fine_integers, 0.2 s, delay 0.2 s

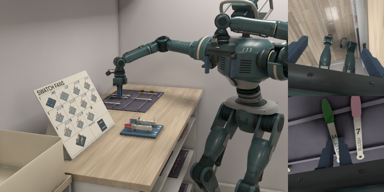R 301 -670 824, 0 -1 -100, -89 -46 0, 12. L 459 122 1107, 0 0 -100, 0 -100 0, 110. Base. Camera 1706 894 1399, -69 -67 -26, -70 72 0
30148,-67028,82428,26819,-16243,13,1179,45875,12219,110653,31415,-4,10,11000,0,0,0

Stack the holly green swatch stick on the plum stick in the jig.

30227,-66813,83628,26813,-16245,22,0,45878,12226,110653,31418,-4,12,11000,3,24,-2
